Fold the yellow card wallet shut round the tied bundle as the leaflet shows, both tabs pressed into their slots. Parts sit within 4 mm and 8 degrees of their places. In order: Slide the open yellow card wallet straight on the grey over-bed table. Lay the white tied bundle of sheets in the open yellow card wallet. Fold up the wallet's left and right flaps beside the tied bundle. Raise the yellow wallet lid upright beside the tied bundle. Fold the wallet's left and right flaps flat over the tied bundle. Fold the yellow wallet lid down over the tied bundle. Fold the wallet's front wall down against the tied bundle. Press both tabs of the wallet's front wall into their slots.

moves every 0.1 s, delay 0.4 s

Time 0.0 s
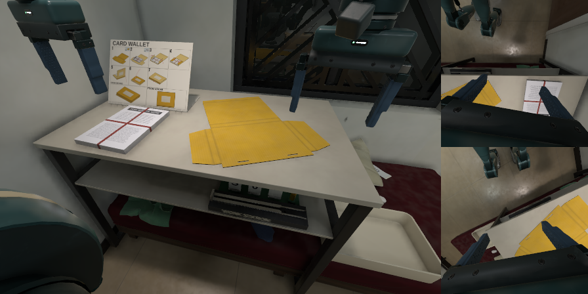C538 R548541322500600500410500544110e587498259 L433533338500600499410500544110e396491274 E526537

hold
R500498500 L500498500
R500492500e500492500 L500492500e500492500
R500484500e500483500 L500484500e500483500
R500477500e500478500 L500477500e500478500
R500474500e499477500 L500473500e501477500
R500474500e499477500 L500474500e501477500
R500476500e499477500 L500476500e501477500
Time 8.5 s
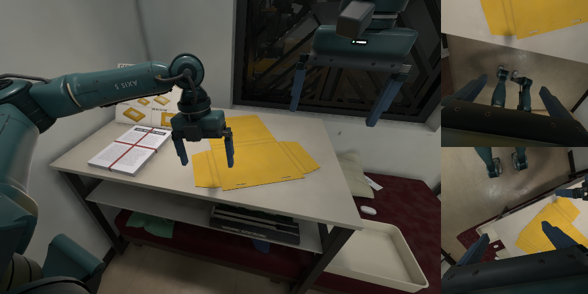C538 R548540322500600500410500544110e587498259 L492580336513599489596485475110e413537324 E526537

L498500503
hold
hold
hold
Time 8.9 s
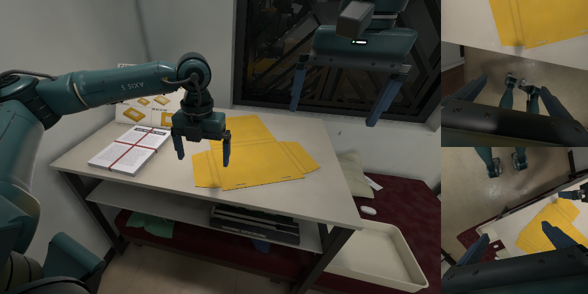C538 R548540322500600500410500544110e587498259 L489581340502600499596497474110e415535325 E526537

B501501501
B505504505
B510510511
B516516517
B521522522
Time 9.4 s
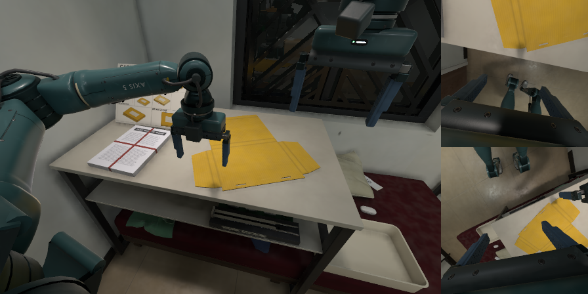C538 R548540322500600500410500544110e587498259 L489581341500600501597500474110e416535325 E526537

B526526527
B529530531
B532533534
B535536537
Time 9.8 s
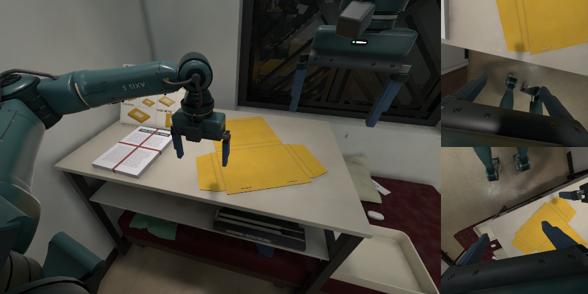C538 R548540322500600500410500544110e587498260 L489581341500600501597500474110e415535325 E526537

B536538539
B537538540
B536538539
B535537538
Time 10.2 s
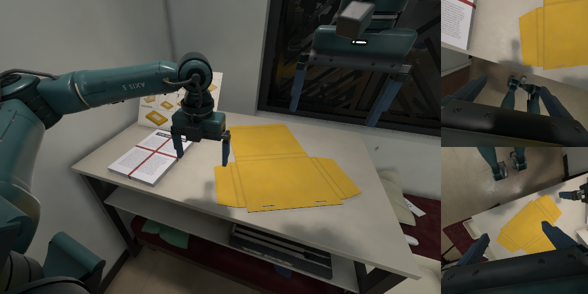C538 R548540322500600500410500544110e587498259 L489581341500600501597500474110e415535325 E526537

B533535536
L500500500 B531531533
B527527529
B523523524
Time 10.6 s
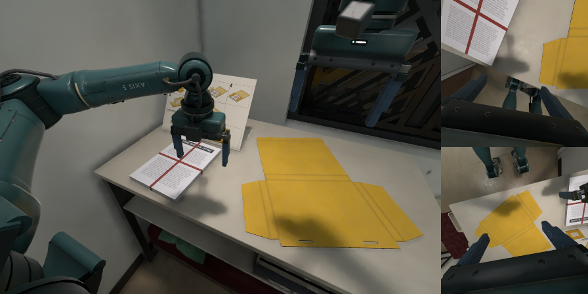C538 R548540322500600499410500544110e587498259 L489581341500600500597500474110e416535325 E526537

B518519519
B513513514
B507507508
hold
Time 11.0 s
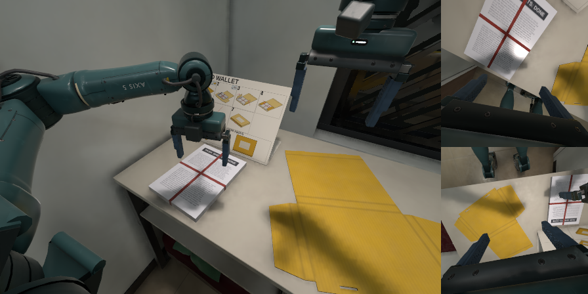C538 R548541322500600499410500544110e587498259 L489581341500600500597500474110e416535325 E526537

hold
hold
hold
hold
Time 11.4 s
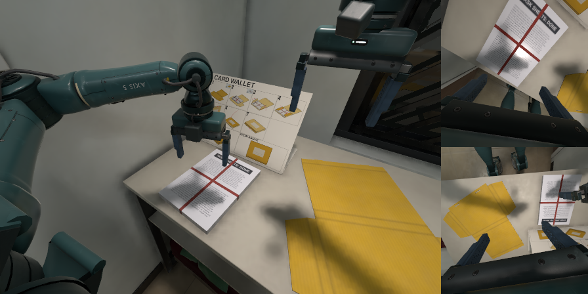C538 R548541322500600499410501544110e587498259 L489581341500600500597500474110e416535325 E526537

E493505
E472520
E446538
E431549
E438544
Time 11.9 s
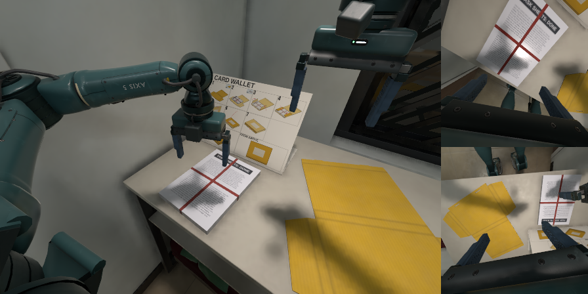C538 R548540322500600500410500544110e587498259 L489581341500600500597500474110e416535325 E526537

hold
hold
hold
hold
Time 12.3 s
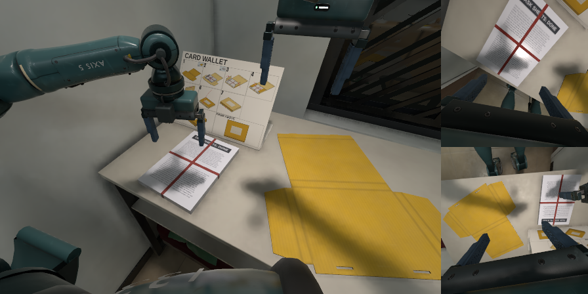C545 R531538330500600500404500528110e580495275 L469578338500600501600500491110e400532310 E516544

hold
hold
hold
R518512497500512500497 L511506495500500500497
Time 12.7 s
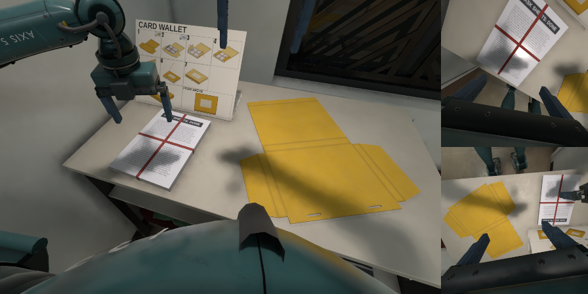C550 R517536334500600500401500515110e573493286 L455576334500600501600500504110e390530297 E509549

R535523495500524499494 L522511490500500499494
R545528494499529500500 L528513488
R544528493499529500500 L527513489
R542528493499530499500e534504484 L526514489500500499500
R542528494499530499495e531504483 L526513488500500499495
R543528493499529499500e531506483 L526513487500500499500
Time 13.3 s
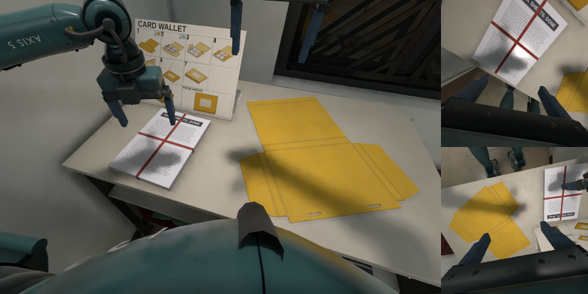C550 R524540333501600500405501532104e580494285 L459579332501600501600499504104e392531299 E509549

R543528493500529499497 L526513488500500499497
R542527494500529500500 L527513489
R542527494499529500500 L526514488500500499500
R543528493499529500500 L526513489
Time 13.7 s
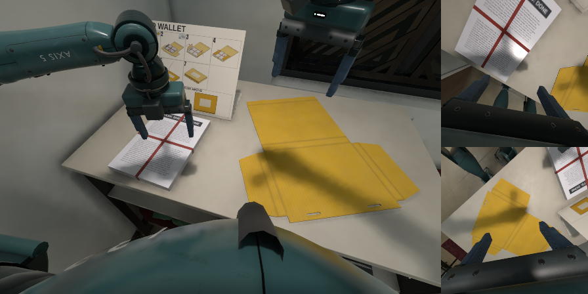C550 R542552330501600498428502569099e595496279 L470584327502600501600498504099e398533304 E509549

R542529493499529500495e522511482 L526513488500500498495
R542528494499529500500e523516482 L527513488
R542527494499529500497e524522483 L526513488500500499497
R543528494499529500500e524527483 L526513489
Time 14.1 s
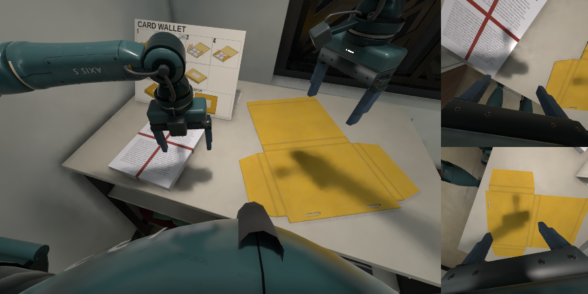C550 R560564327500600497463503593096e608501271 L481590322502600501600497504096e406535310 E509549

R543528493499529499497e522527482 L527513488500500499497
R543528493499529499500e520528481 L527513488
R543528494499529500500e517526481 L527513488500500499500
R546529494499529501500 L530513487
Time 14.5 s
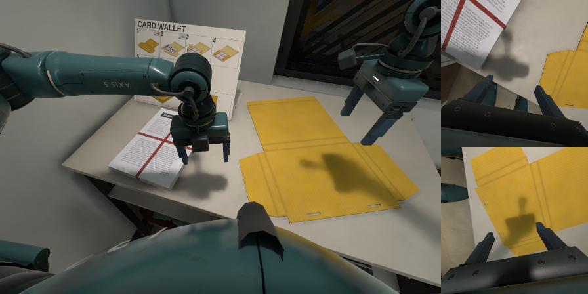C550 R578576324499600496506504600088e618508264 L493596317504600501600496504088e415538314 E509549

R548528493500529501495 L533512486500500498495
R547528493500529500500e511520482 L534512485e533506505
R545528493499529500497 L532512485500500499497
R546529494499529500500 L529512487
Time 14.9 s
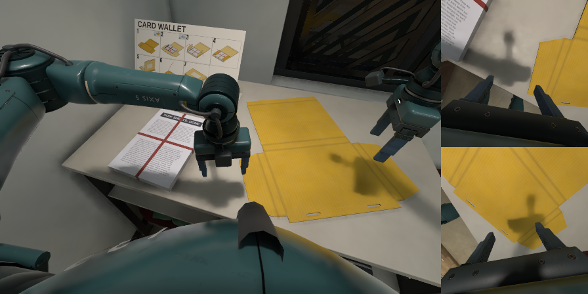C550 R597589321497600495547506588085e627520256 L504601312505600501600495504085e427541318 E509549

R546529494500528500500 L525513489500500499500
R535527495500526500500 L518515492
R522526497500522501500 L510516495500500499500
R510524499500514500500 L504519498
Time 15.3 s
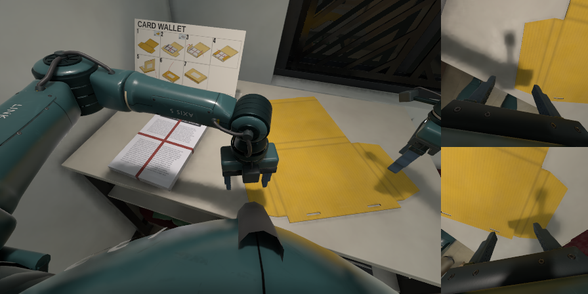C550 R617601318494600496580507560077e631528249 L518607306506600501600494504077e441544320 E509549

R503521500500505500497 L501521500500500499497
R500517501500500500497 L500519500500500499497
R499514500 L499514500
R499508500e500505501 L499507500
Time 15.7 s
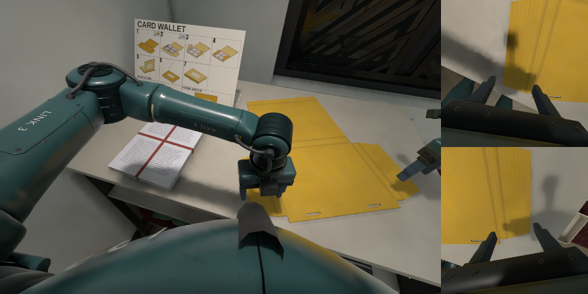C550 R632613316492600498596508525077e632533247 L526613302507600501600493504077e449548319 E509549

Re501505497
hold
hold
R502502500 L499503501
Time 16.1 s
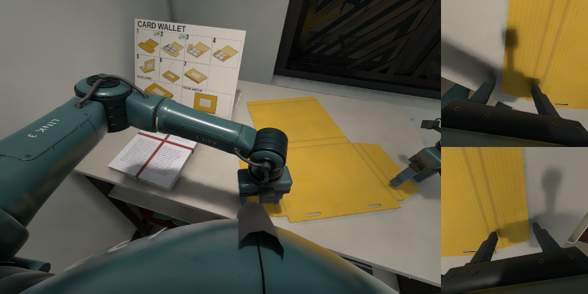C550 R633620316492600498597508521074e632535249 L526621302508600501600492504074e450553318 E509549

R504505499 L498505501
hold
R502504500500500500503 L498506501500500500503
R502504500500500500503 L498506501500500500503
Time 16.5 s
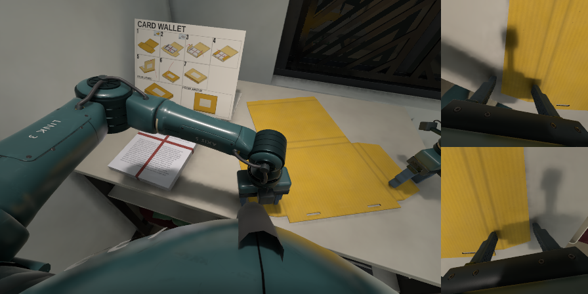C550 R632621316492600498597508521074e632536248 L526621302508600501600492504074e449553318 E509549

hold
hold
hold
hold
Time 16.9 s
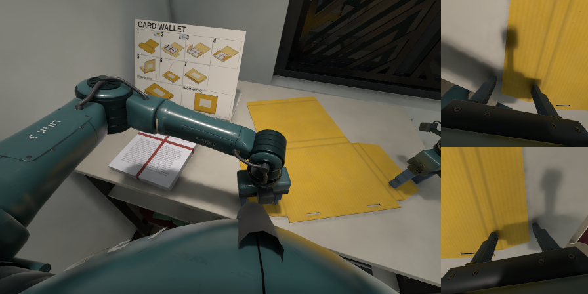C550 R633622316492600498597508522074e632537249 L526621302508600501600492504073e450553318 E509549

R498503498 L503504502
R493502497 L508503503
R490502497 L510502504
R490502497 L510502504500501498500
R491502493499502501500 L504502504500503498500
R490502485499505501500 L498502505500506498500
